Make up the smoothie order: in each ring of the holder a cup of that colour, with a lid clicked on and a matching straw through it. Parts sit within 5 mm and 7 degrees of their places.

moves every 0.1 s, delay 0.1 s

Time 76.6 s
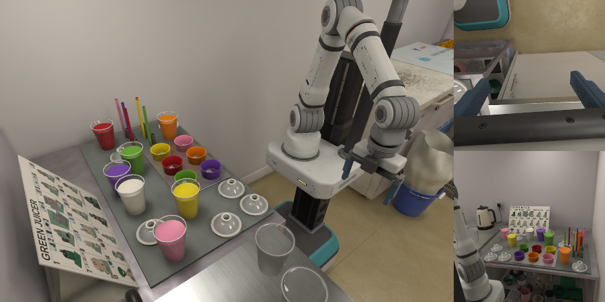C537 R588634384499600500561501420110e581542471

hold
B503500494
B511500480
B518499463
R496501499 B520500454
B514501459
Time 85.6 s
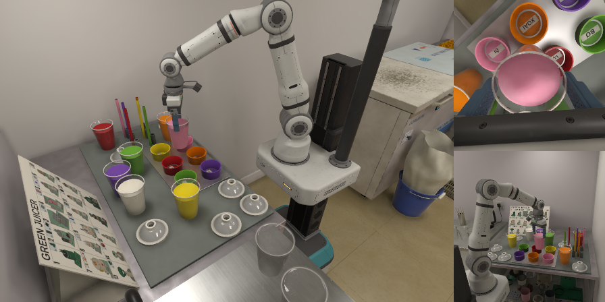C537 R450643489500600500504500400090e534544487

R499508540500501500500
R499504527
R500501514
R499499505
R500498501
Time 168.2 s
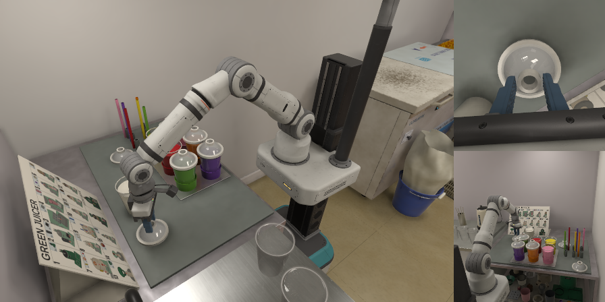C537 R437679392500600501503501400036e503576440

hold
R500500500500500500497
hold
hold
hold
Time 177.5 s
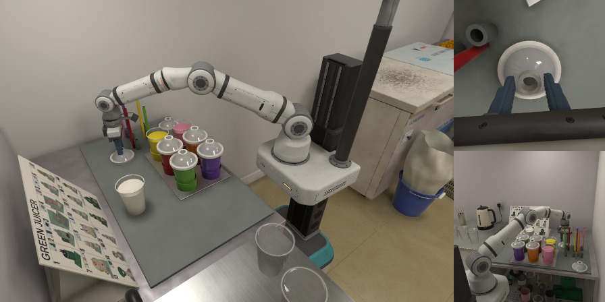C537 R385679492501600500523500403039e475597488

R500499500500500500497
hold
R500500500500500500497
hold
R500498500
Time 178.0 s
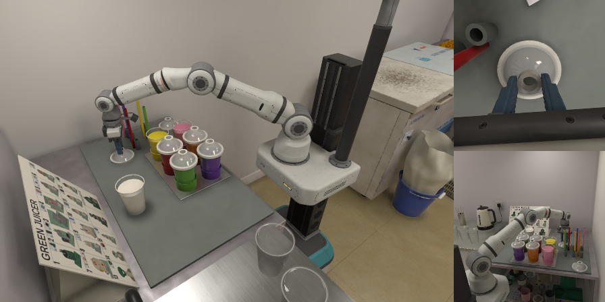C537 R385679492500600500523500403031e475597488

R500491499
R500481498
R502465493
R505453488
R513446489
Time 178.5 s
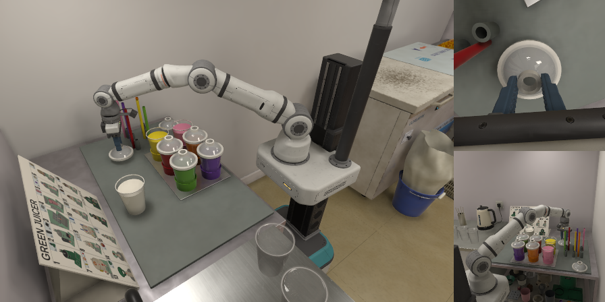C537 R385672490500600500523500403031e476594488

R523447495500500500497
R533452501500500500496
R540458504500500500508
R548469506
R553480508
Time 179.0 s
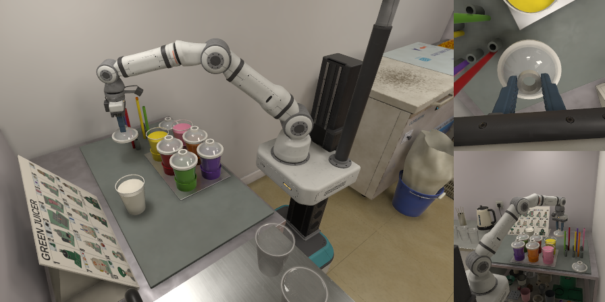C537 R398647488500600501523501403031e490574486

R556491509
R554498509
R543502507
R529503504
R513502501
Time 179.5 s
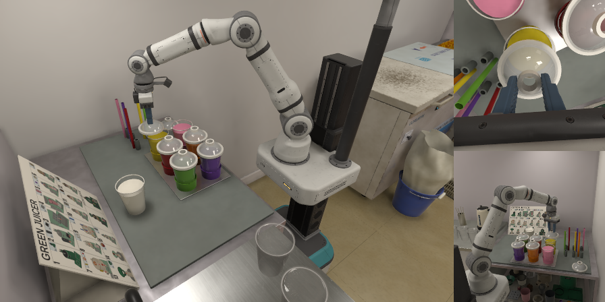C537 R424642491499600500523501403031e513555488

R504501500
hold
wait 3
R499500501
hold
hold
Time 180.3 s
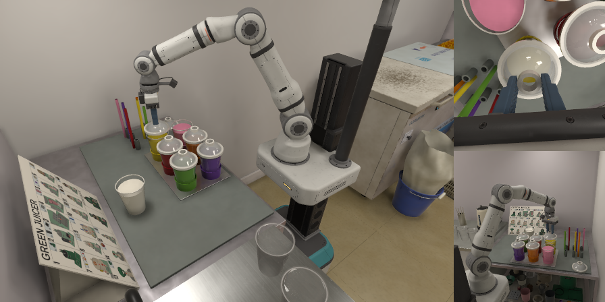C537 R427642491500600501523500403031e515553488

hold
R500505500
R500511500
R500514500
R500513500
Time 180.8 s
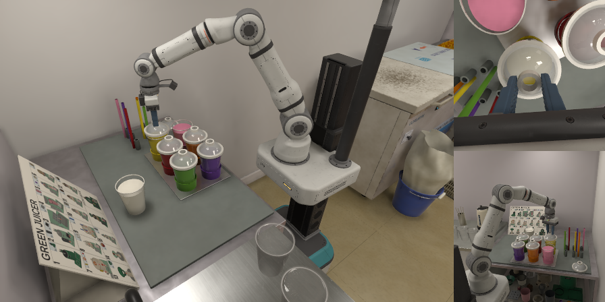C537 R427645491500600500523500403031e514554488

R500513500
R500514500
R500516500
R501522500
R500523500
